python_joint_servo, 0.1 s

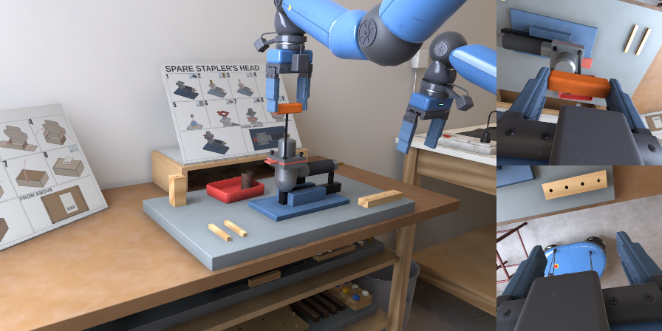R joints -8 4 109 -2 -102 9, 489 -165 203, 20 -1 -98, -3 -100 0, 94. L joints -11 42 68 0 -110 -169, 650 106 292, 0 0 -100, 0 100 0, 75. Torso joints 845. Base. Camera -100 740 419, 79 -56 -27, -57 -82 2
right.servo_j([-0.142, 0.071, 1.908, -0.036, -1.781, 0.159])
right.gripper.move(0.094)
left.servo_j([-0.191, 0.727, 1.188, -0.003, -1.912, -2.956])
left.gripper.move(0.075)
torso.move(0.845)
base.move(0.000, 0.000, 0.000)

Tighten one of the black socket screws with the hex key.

left.servo_j([-0.190, 0.726, 1.191, -0.003, -1.914, -2.908])
left.gripper.move(0.065)
